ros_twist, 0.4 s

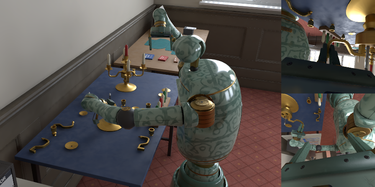R 255 -333 440, -7 65 -76, -99 -10 1, 110. L 468 -81 151, -67 -53 -53, 58 -81 7, 9. Base. Camera 351 1350 985, 1 -89 -45, -100 -2 3

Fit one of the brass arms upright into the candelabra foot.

right_twist: {linear: {x: 0.000, y: 0.000, z: 0.000}, angular: {x: 0.00, y: 0.00, z: 0.00}}
right_gripper: {position: 0.110}
left_twist: {linear: {x: 0.000, y: 0.001, z: -0.010}, angular: {x: 0.00, y: 0.00, z: 0.00}}
left_gripper: {position: 0.000}
cmd_vel: {linear: {x: 0.000, y: 0.000}, angular: {z: 0.000}}
